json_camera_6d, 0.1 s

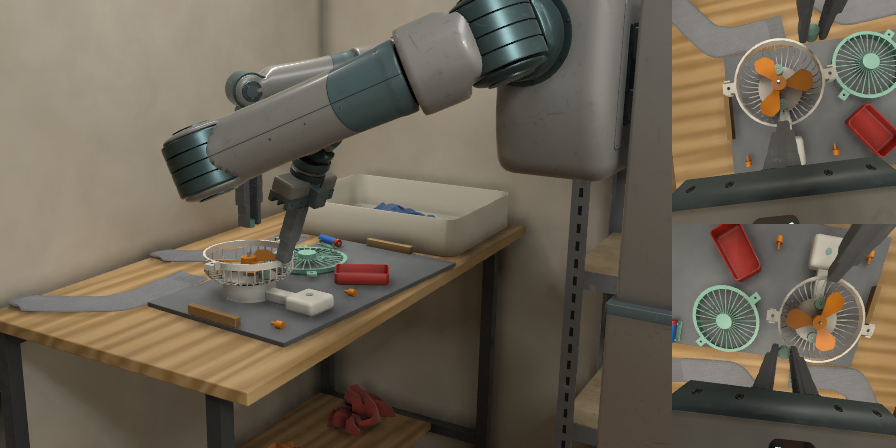R -173 -9 1766, 0 97 25, -60 20 -77, 21. L -96 57 1634, -27 87 42, 60 -19 77, 0. Base. Camera 569, 0 -97 -25
{"right": {"position": [-0.173, -0.009, 1.766], "rotation": [0.799, 0.150, -0.583, -0.602, 0.196, -0.774], "gripper": 0.021}, "left": {"position": [-0.096, 0.057, 1.634], "rotation": [-0.752, -0.463, 0.470, 0.602, -0.193, 0.774], "gripper": 0.000}, "base": [0.000, 0.000, 0.000]}

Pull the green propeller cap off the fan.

{"right": {"position": [-0.175, 0.023, 1.814], "rotation": [0.799, 0.152, -0.582, -0.602, 0.198, -0.774], "gripper": 0.000}, "left": {"position": [-0.096, 0.073, 1.638], "rotation": [-0.757, -0.445, 0.479, 0.603, -0.193, 0.774], "gripper": 0.000}, "base": [0.000, 0.000, 0.000]}
